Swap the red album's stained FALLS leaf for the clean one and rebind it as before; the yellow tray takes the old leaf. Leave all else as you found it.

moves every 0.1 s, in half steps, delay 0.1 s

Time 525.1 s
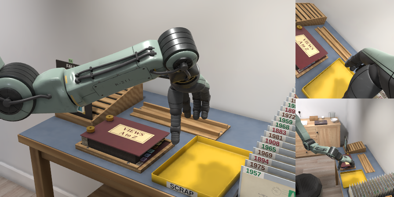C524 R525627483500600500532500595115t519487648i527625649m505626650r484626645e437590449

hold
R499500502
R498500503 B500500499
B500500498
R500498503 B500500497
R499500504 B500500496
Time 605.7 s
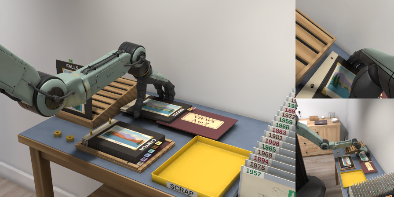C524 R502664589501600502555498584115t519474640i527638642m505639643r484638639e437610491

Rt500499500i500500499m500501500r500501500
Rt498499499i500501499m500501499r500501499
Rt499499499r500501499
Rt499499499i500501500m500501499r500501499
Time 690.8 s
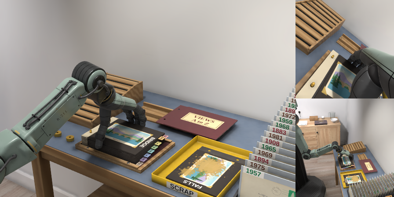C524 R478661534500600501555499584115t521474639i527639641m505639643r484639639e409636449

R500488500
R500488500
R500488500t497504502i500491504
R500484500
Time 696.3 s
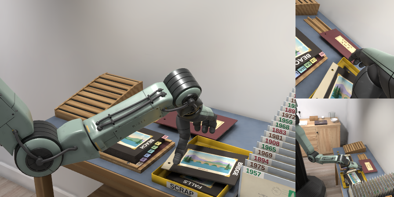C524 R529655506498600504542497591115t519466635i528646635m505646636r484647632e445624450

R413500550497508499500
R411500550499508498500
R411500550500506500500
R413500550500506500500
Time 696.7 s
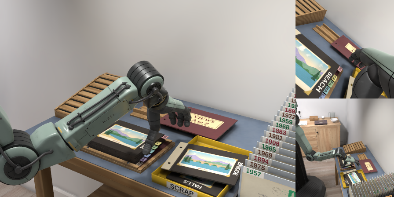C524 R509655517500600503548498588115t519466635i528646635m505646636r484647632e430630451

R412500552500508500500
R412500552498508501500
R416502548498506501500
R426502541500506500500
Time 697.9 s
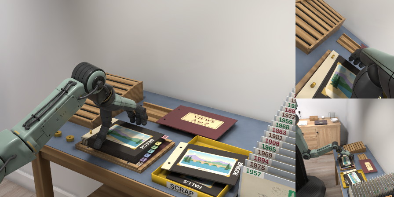C524 R478662535500600501555499583115t519466635i528646635m505646636r484647632e409636449

R500500500
Rt500499500i500499501m500499501r500497502
Rt500503502i500495504m500496504r500493505
Rt500507505i500492507m500492507r500490507
Rt500510506i500490508m500490508r500494504
Rt500506505i500495504m500495504r500495504
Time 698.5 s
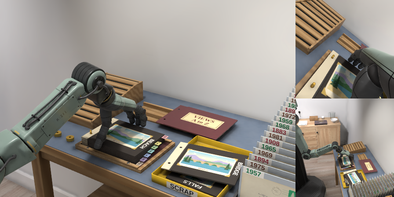C524 R478662535500600501555499583115t519469637i528642639m505642640r484640637e409636449

Rt500496497i500497501m500499500r500499500
Rt500498498i500496501m500499499r500498501
Rt500503500i500495501m500498499
Rt500506502i500494502m500497500
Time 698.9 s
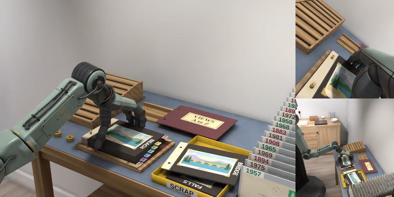C524 R478662535500600501555499583115t519468637i528638642m505638643r484637639e409636449

Rr500498501
Rt500505502i499490505m500494503
Rt499504502r500497501
hold
hold
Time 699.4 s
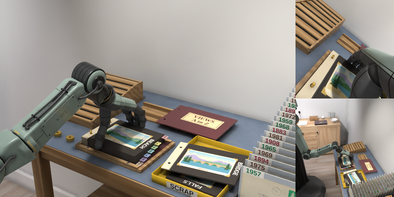C524 R478662535500600501555499583115t520473640i527638642m505637643r484637639e409636449

R500502500500500500500
R500500500500498500500t498503501i500490504
R500498500
R501496502
R501494502t496503500
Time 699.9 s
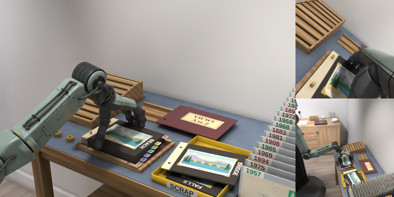C524 R478662535500600502554498584115t521473640i527638642m505637644r484637639e409636449

R500490500
R500486500
R500486500
R500486500
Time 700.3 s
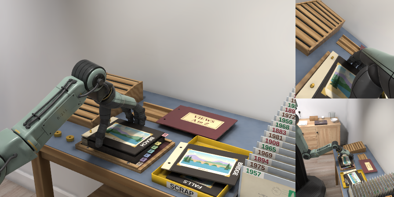C524 R478660535500600502554498584115t519473639i527638642m505637644r484637639e409636450

R500486500
R500484500
R500486500t497502500r501496501
R500492500
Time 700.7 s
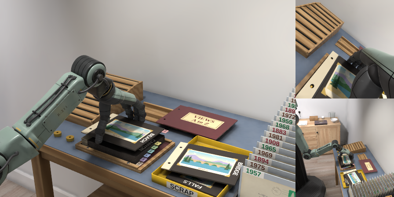C524 R478657535501600502554498584115t519473639i527638642m505637644r484637639e410636450

R500496500
hold
hold
R510500517
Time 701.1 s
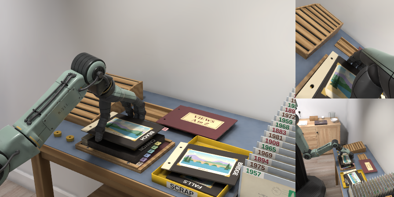C524 R478656535500600502554498584115t519473639i527637643m505637644r484637639e411636451

R522500540
R535498565
R545498583
R551498591
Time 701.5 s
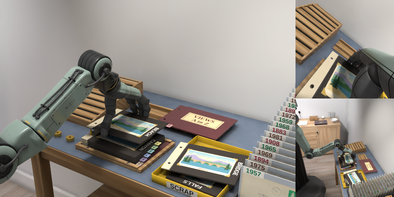C524 R483656543500600501554499584115t519473639i527637643m505637644r484637639e416633457

R550498594
R550498594
R548502593503500497500
R539512592
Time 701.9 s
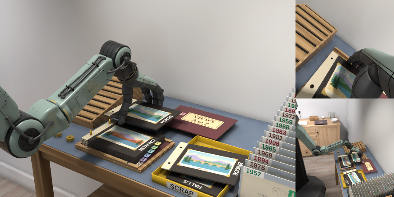C524 R494656563500600501554500584115t519473639i527637643m505637644r484637639e428625473

R530522587
R522528580
R517528569t498501500i501489504r499496502
R510526548
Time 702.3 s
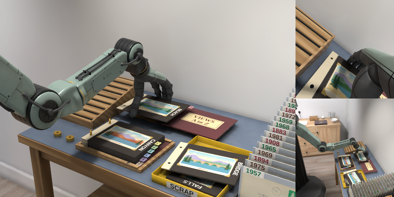C524 R501660582500600501554499584115t519473639i527637643m505637644r484637639e436614487

R504524524
R501516508i500491504m501496501r500495502
hold
hold
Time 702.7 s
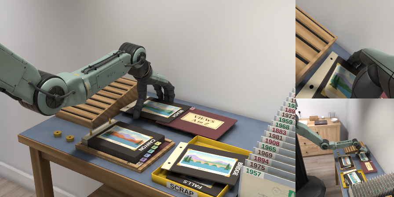C524 R502665590501600501554498584115t520472638i528637643m505637644r484636640e438609492

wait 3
R502500499
hold
hold
Ri500492503m500497501r500496502
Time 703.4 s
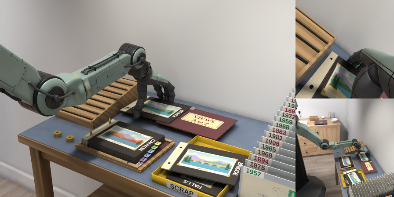C524 R503665590501600502554498584115t520472638i528637643m506637644r484636640e438609492

Rt499501500i500497501m500499500r500498501
Rt500500499i500501500m500500499r500500499
Rt500499499m500501499r500501499
Rt499498499i500500499
Rt499497499i500499499m500500499r500501499
Rt499496498i500501498m500502498r500502498
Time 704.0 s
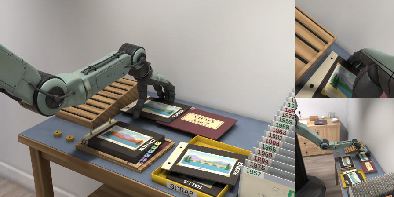C524 R503665590501600502554498584115t520470637i528638642m506638643r484638639e438609492

Rt499493496i500507495m500507495r500507495
Rt500494494i500510492m500508493r500509493
Rt500497497i499506494
Rt500500499
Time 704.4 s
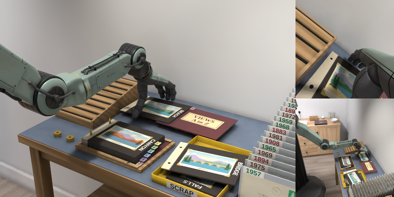C524 R503665590501600502554498584115t520463632i528647635m506646636r484647632e438609492

R500484500t500501503
R500466500t500501502
R503458492
R507458482t500501500
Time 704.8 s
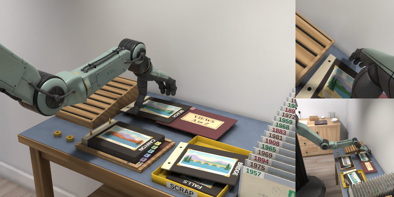C524 R503660589501600502554498584115t520464635i527647634m506647635r484648631e438609492

R515470465
R522484446501496502500
R530496425499494503500
R539498411499494503500
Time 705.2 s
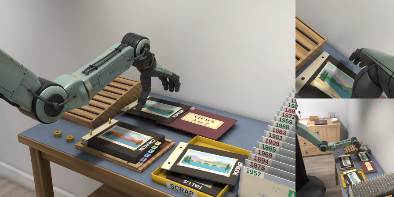C524 R506655580501600503553497585115t520465634i527647634m506647635r484648631e438612487

R541500401501494502500
R541500401501494502500
R541500401499494503500
R542500403499492503500
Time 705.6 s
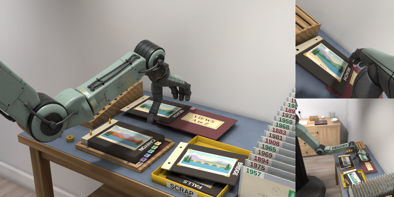C524 R515655559500600503549497587115t520465634i527647634m506647635r484648631e441618475

R541502401499492503500
R541502401499494503500
R542500403499494503500
R540502402499494503500
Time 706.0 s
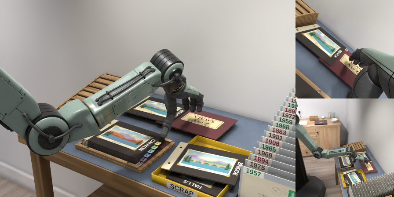C524 R524655537498600503544498590115t520465634i527647634m506647635r484648631e444620465

R540504402499494503500
R540508403499496503500
R541514405
R539518406
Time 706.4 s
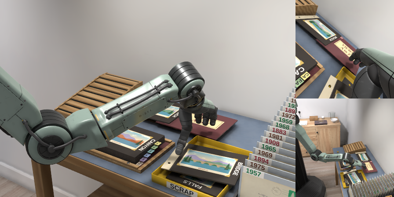C524 R533656515497600503540498592115t520465634i527647634m506647635r484648631e449620456

R532516425
R523514448
R512508473
hold
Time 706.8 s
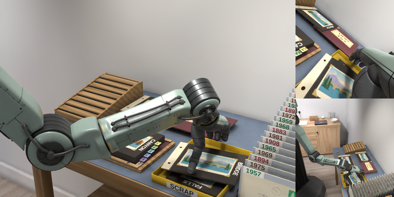C524 R539660500496600503540498591115t520465634i527647634m506647635r484648631e452620449

R500498500
hold
hold
hold
R500510500t500501501m500501500r500499501
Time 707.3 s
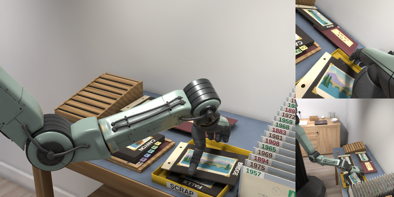C524 R540660500497600503540499591115t520465634i527647634m506647635r484648631e452619449

R500522500t500502501i500499501m499500500
R500526500502500499500t500500501m500499501
R500522500t500501500m500499500
R500514500t500503502i500498501m500499501
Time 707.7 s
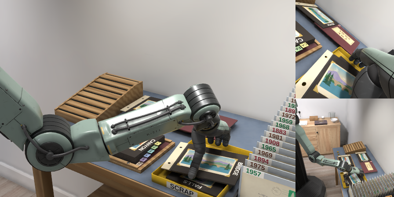C524 R540664500497600504540498591115t520466636i527646635m505646635r484647632e451620448

Rt500499500i500500501
Rt500499499i500499500
Rt500502501i500497501m500499500
Rt500501500i500498502m500499502r500498502
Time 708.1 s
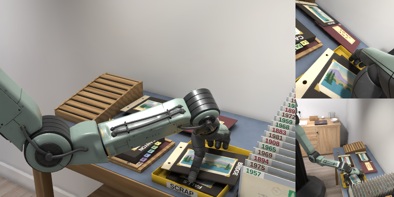C524 R540665500497600504540498591115t520466635i527645635m505646636r484647632e451620448

Rt500504502i500496504m500495504r500494504
Rt500506503i500493506m500492506r500491507
Rt500509505i500495504m500494504r500494504
Rt500506504i500499500m500495503r500495504
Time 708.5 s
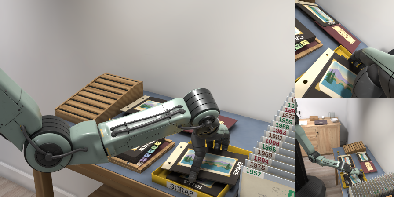C524 R540665500497600504540498591115t520471638i527640641m505640641r484640638e451620448

Rt500499500i500498500m500500499r500499500
Rt500501500i500496501m500499499r500498501
Rt500505502i500494503m500498500r500498501
Rt500507502i500495502r500499500
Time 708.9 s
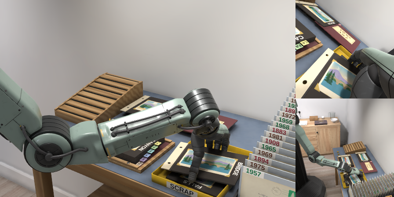C524 R540665500497600504540498591115t520472639i527638641m505639641r484639638e451620448

Rt499508503i500493504m500496503r500498501
Rm500496502
Ri500492504r500498501
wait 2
R500500500
hold
R500496500
R500494500
R500490500
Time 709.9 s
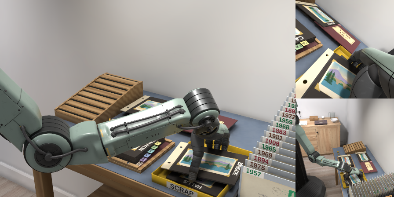C524 R540665500497600504541498591115t520473640i527638641m505639642r484639638e451620448

R500488500
R501486502
R501486502
R500490500
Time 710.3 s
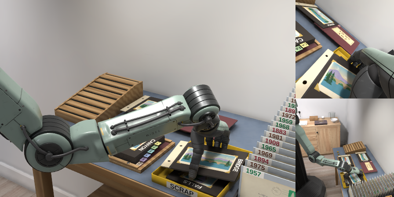C524 R540662500497600504540498591115t520473640i527638641m505639642r484639638e451620448

hold
hold
R485488506
R472474515
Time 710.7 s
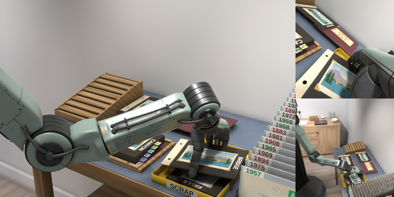C524 R540661500497600504540498591115t520473640i527638641m505639642r484639638e451620449

R453470527
R436472537500502500500
R423484543501506502500t498506502
R417494545501508502500
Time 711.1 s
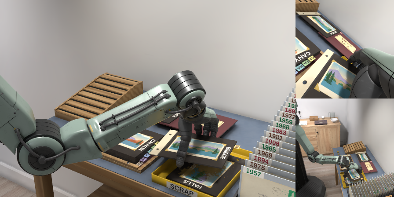C524 R530655506498600504541498591115t520473640i527638641m505639642r484639638e445624450

R414500547501508502500
R412500548501508502500
R412502548501508502500
R412502548501508502500
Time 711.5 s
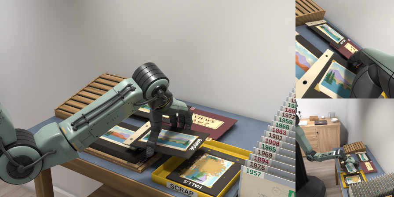C524 R511655516497600504547497588115t520474640i527638641m505639642r484639638e430630451

R414500547501508502500
R415500546501508502500
R423500543503508501500
R435500535503506501500
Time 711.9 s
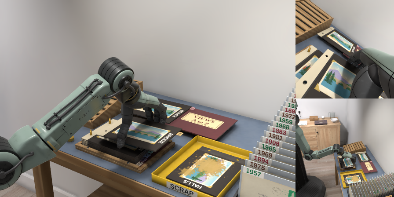C524 R492655526497600505553498585115t520474640i527638641m505639642r484639638e417634451

R458504523
R479508512
R493506503501500502500
hold
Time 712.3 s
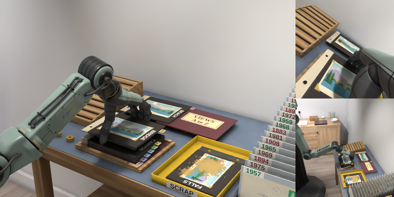C524 R481656532497600506556497583115t520474640i527638641m505639642r484639638e411636449

hold
R500502500
R500504500
R502506499
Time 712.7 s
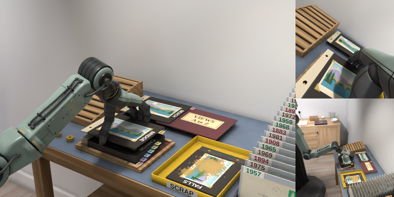C524 R481656532496600506556497583115t520474640i527638641m505639642r484639638e411636449

R502504499
R498502501
R496502502500502500500
R500504500
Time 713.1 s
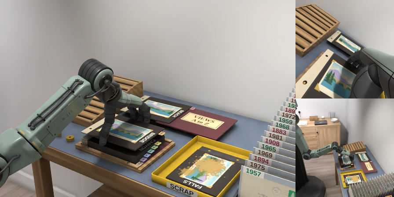C524 R481658532496600506556497583115t520474640i527638641m505639642r484639638e411636449

R504504498
R500506500
R497508503
R500506500
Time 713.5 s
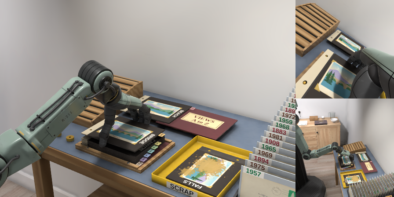C524 R481659532496600506556497583115t520474640i527638641m505639642r484639638e411636449

R503502497499500498500
R499502498498500496500
R495502502
R497500499499500498500
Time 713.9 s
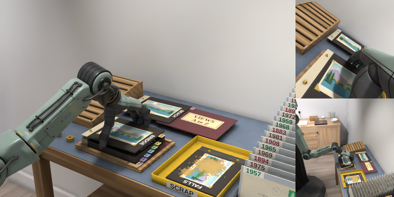C524 R481660532498600505556497583115t520474640i527639641m505639642r484639638e410636448

R503500497497500497500
hold
R501500502
hold
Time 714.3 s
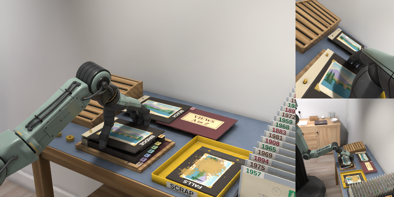C524 R481660532499600504556497583115t520474640i527639641m505639642r484639638e410636449

hold
hold
R500506500504500505500
R502512499508500508500
hold
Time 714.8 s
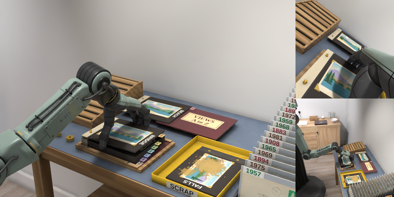C524 R481661532497600506556497583115t520474640i527639641m505639642r484639638e410636448

R499502498501500502500
hold
R500500500
Rt496504501i499494502m500497501r501498501
R500500500t500501501i500498501m500499501r500499500
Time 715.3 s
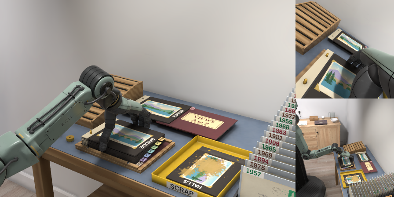C524 R481662532495600507556497583115t519474640i527639641m505639642r484639638e410636448

Rt500499500i500501500m500501500r500500499
Rt500499499m500500499r500501499
Rt502499498i500500499m500501498
Rt500499499i500501499r500501499
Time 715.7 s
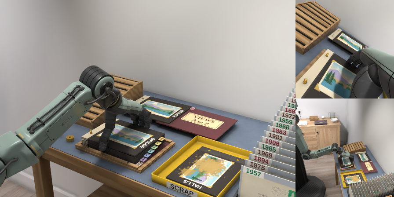C524 R481662532495600507556497583115t520472639i527640641m505640641r484641637e410636448

Rt498497498i500503497m500503497r500503498
Rt498493496i500507494m500506495r500507494
Rt499493496
Rt501496498i500503497
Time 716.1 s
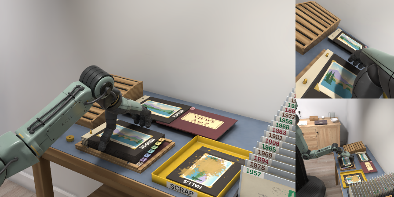C524 R481662532495600507556497583115t519466636i527645636m505645637r484645633e410636448

R500498500r500501499
R501486502
R503474507
R508472518
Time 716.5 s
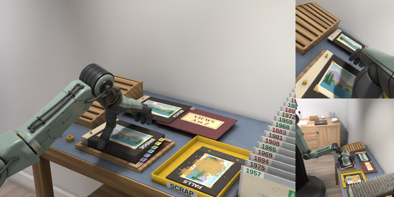C524 R481660532495600507556497583115t520465635i527646635m505647635r484648631e410636448

R515478533
R522488554497500499500
R530496572497498497500
R536500582
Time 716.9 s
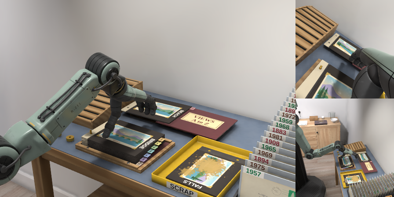C524 R485656542496600506556498583115t520465635i527646634m505647635r484648631e416634455

R538500586498500496500
R539498588498500495500
R537500589498500495500
R538502590498500496500
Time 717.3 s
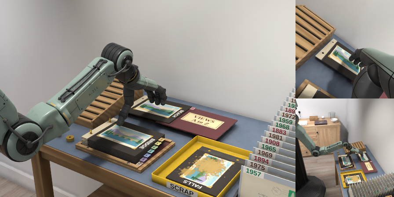C524 R494656560498600503555499583115t520465635i527646634m505647635r484648631e426627469

R540504590498500496500
R537510584
R534518577
R526518559
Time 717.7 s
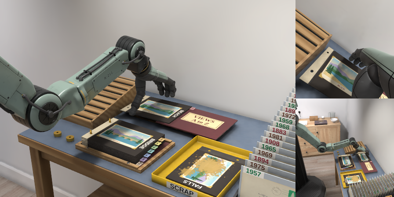C524 R502658579499600501555500583115t520465635i527646634m505647635r484648631e435616484

R518514540
R511508519
hold
hold
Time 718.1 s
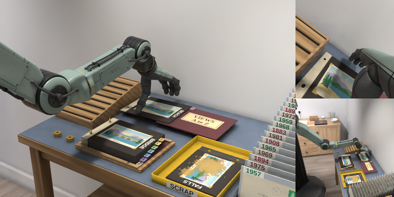C524 R506660587499600501555499583115t520465635i527646634m505647635r484648631e440608491

R499502498
hold
hold
R500510500t500501501i500499501m500499501r500499501
